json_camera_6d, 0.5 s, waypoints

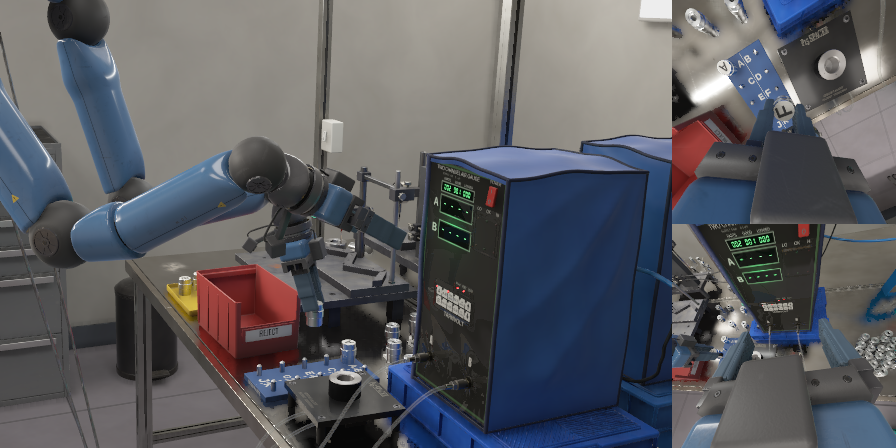R 55 8 1254, 71 38 60, 56 22 -80, 94. L -43 144 1597, 24 96 16, -24 22 -95, 29. Base. Camera 707, 4 -97 -24
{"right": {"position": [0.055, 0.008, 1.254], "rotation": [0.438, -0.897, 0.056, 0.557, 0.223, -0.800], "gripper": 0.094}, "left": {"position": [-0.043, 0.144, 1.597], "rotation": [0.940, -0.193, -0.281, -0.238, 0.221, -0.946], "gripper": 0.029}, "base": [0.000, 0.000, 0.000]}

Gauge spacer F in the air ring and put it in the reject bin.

{"right": {"position": [0.055, 0.008, 1.254], "rotation": [0.438, -0.897, 0.056, 0.557, 0.223, -0.800], "gripper": 0.094}, "left": {"position": [-0.144, 0.067, 1.754], "rotation": [0.963, -0.253, 0.093, 0.157, 0.248, -0.956], "gripper": 0.000}, "base": [0.000, 0.000, 0.000]}
